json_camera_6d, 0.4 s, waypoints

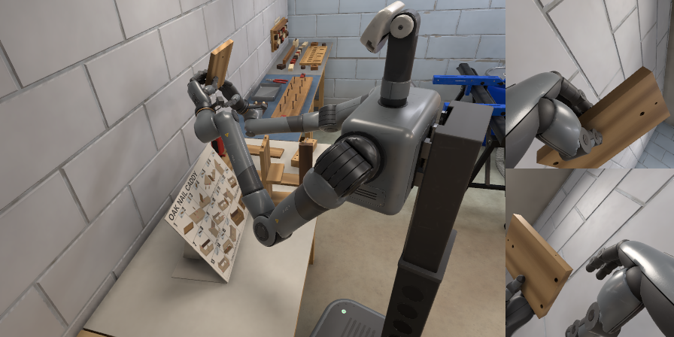R -128 -288 1287, -53 23 -81, -39 -92 -1, 80, tips 17 -1 124, 28 95 125, 6 95 125, -17 95 121. L -142 -310 1134, 41 -66 63, 86 51 -2, 9, tips 17 -31 123, 24 -57 124, 6 -56 124, -13 -56 121. Base. Camera 892, -8 -82 -57
{"right": {"position": [-0.128, -0.288, 1.287], "rotation": [0.751, -0.313, -0.582, -0.391, -0.921, -0.009], "gripper": 0.080, "thumb": [0.017, -0.001, 0.124], "index": [0.028, 0.095, 0.125], "middle": [0.006, 0.095, 0.125], "ring": [-0.017, 0.095, 0.121]}, "left": {"position": [-0.142, -0.310, 1.134], "rotation": [0.314, -0.550, -0.774, 0.858, 0.514, -0.016], "gripper": 0.009, "thumb": [0.017, -0.031, 0.123], "index": [0.024, -0.057, 0.124], "middle": [0.006, -0.056, 0.124], "ring": [-0.013, -0.056, 0.121]}, "base": [0.000, 0.000, 0.000]}

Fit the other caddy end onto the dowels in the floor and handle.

{"right": {"position": [-0.127, -0.289, 1.287], "rotation": [0.751, -0.313, -0.582, -0.390, -0.921, -0.008], "gripper": 0.080, "thumb": [0.017, -0.001, 0.124], "index": [0.028, 0.096, 0.125], "middle": [0.006, 0.095, 0.125], "ring": [-0.017, 0.094, 0.121]}, "left": {"position": [-0.080, -0.321, 1.128], "rotation": [0.476, -0.533, -0.699, 0.826, 0.544, 0.148], "gripper": 0.000, "thumb": [0.024, -0.078, 0.094], "index": [0.022, -0.029, 0.109], "middle": [0.006, -0.039, 0.114], "ring": [-0.013, -0.051, 0.119]}, "base": [0.000, 0.000, 0.000]}
